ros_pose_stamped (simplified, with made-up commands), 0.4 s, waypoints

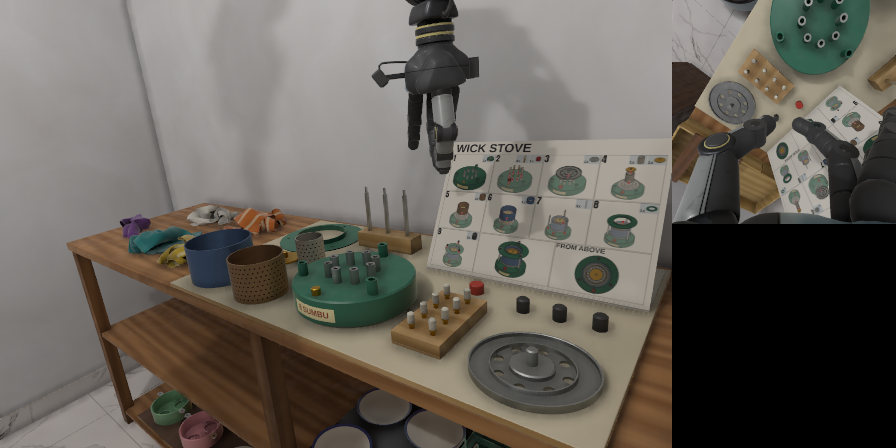R 816 -134 297, -1 0 -100, 57 82 0, 21, tips 0 -23 176, 30 125 157, 0 21 178, -30 125 157. Camera 294 -674 419, 47 83 -28, 85 -52 -12
pose: {position: {x: 0.8162, y: -0.1340, z: 0.2969}, orientation: {x: -0.300, y: -0.954, z: 0.001, w: 0.003}}
gripper: {position: 0.0212}
thumb: {thumb_x: 0.0000, thumb_y: -0.0233, thumb_z: 0.1757}
index: {index_x: 0.0303, index_y: 0.1246, index_z: 0.1570}
middle: {middle_x: 0.0000, middle_y: 0.0213, middle_z: 0.1784}
ring: {ring_x: -0.0303, ring_y: 0.1246, ring_z: 0.1570}

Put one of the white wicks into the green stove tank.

pose: {position: {x: 0.8164, y: -0.1339, z: 0.1978}, orientation: {x: -0.300, y: -0.954, z: 0.001, w: 0.002}}
gripper: {position: 0.0217}
thumb: {thumb_x: 0.0000, thumb_y: -0.0237, thumb_z: 0.1759}
index: {index_x: 0.0303, index_y: 0.1245, index_z: 0.1571}
middle: {middle_x: 0.0000, middle_y: 0.0214, middle_z: 0.1785}
ring: {ring_x: -0.0303, ring_y: 0.1245, ring_z: 0.1571}
